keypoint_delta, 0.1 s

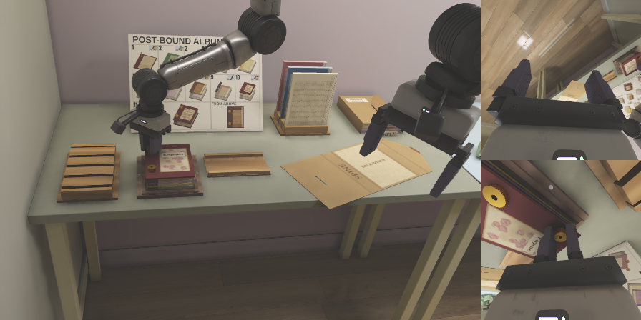R -183 621 989, 0 100 0, -87 0 49, 19. L 251 304 487, -17 99 -2, -76 -12 64, 94. Base. Camera 693, 5 54 84, 100 -9 0

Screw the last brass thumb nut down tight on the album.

R501501498510500487491500513 L500500500 B500500500
